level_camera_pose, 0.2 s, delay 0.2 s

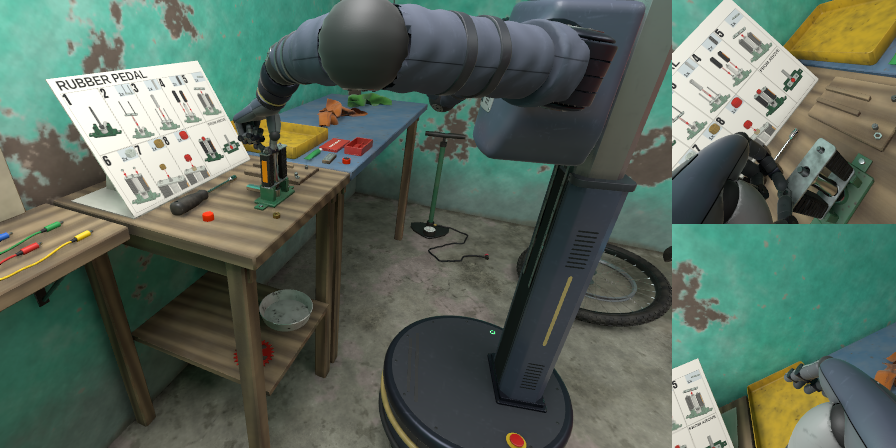R -6 101 1181, -74 57 -36, -48 -7 88, 96, tips 15 -12 123, 21 106 124, 4 106 125, -13 107 122, -28 104 102. L -149 274 814, 0 100 -1, 72 -1 -69, 0, tips 18 -35 106, 19 -55 108, 6 -44 65, -10 -41 57, -21 -41 52. Base. Camera 1190, 1 48 88, 100 -3 0
R499525545426557464452493588096t500500500i500500500m500500500r500500500l500500500 L463569453500600499572499431000t500500500i500500500m500500500r500500500l500500500 B500500500

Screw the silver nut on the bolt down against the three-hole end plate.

R498525545 L463569454500600499523499403000t500497499i501505498m500499498r500499499l500499498
